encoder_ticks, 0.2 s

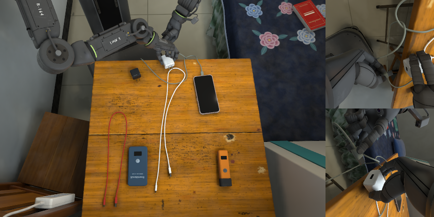R joints 65 13 -111 109 13 -53 32, 367 114 677, 45 -4 -89, 9 100 0, 35, tips 13 13 105, 20 61 105, 7 61 105, -8 35 47, -18 35 42. L joints 7 71 -65 127 48 -22 161, 285 129 670, 30 -94 -17, 4 -17 98, 2, tips 12 -31 104, 18 -46 105, 4 -45 105, -8 -36 47, -18 -35 42. Torso joints 611. Base. Camera 827 -133 1551, -30 15 -94, 44 90 0
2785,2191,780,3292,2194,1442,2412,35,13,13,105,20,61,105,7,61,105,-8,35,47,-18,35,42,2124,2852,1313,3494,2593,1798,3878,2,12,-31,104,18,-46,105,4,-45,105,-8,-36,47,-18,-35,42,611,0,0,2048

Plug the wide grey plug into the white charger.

2775,2188,777,3283,2185,1447,2413,20,17,56,86,18,40,98,4,39,96,-8,36,46,-18,35,42,2127,2848,1312,3489,2596,1798,3874,0,16,-61,88,16,-31,98,4,-31,96,-9,-36,47,-18,-35,42,611,0,0,2048
